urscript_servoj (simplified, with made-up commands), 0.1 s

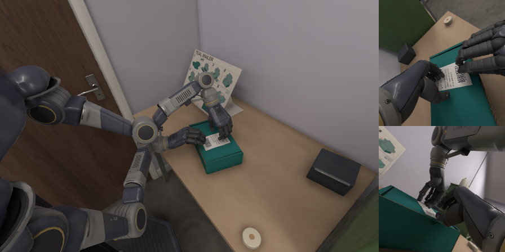R joints -51 30 -15 55 90 89 -84, 519 75 101, 79 -37 -50, 45 -21 87, 14, tips 15 33 124, 21 61 125, 4 62 125, -13 62 122, -27 64 110. L joints -15 59 25 50 9 -101 -80, 599 81 92, -1 12 -99, -13 99 12, 40, tips 15 -19 124, 21 -75 125, 4 -74 125, -13 -75 122, -27 -77 109. Torso joints 546. Base. Camera 303 -400 649, 26 70 -66, 89 -44 -12
right: servoj([-0.8896, 0.5218, -0.2693, 0.9618, 1.5789, 1.5603, -1.4663])
right: rq_move(219)
right: set_thumb([0.015, 0.033, 0.124])
right: set_index([0.021, 0.061, 0.125])
right: set_middle([0.004, 0.062, 0.125])
right: set_ring([-0.013, 0.062, 0.122])
right: set_little([-0.027, 0.064, 0.110])
left: servoj([-0.2559, 1.0240, 0.4285, 0.8733, 0.1628, -1.7679, -1.4003])
left: rq_move(148)
left: set_thumb([0.015, -0.019, 0.124])
left: set_index([0.021, -0.075, 0.125])
left: set_middle([0.004, -0.074, 0.125])
left: set_ring([-0.013, -0.075, 0.122])
left: set_little([-0.027, -0.077, 0.109])
set_torso([0.546])
set_base([0.000, 0.000, 0.0000])

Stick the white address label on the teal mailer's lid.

right: servoj([-0.9035, 0.5116, -0.2698, 0.9807, 1.5789, 1.5759, -1.4775])
right: set_thumb([0.015, 0.032, 0.124])
right: set_ring([-0.013, 0.061, 0.122])
left: servoj([-0.2572, 1.0216, 0.4205, 0.8674, 0.1495, -1.7665, -1.3953])
left: rq_move(137)
left: set_index([0.022, -0.081, 0.127])
left: set_middle([0.004, -0.076, 0.126])
left: set_little([-0.028, -0.077, 0.109])
set_base([0.000, 0.000, 0.0001])
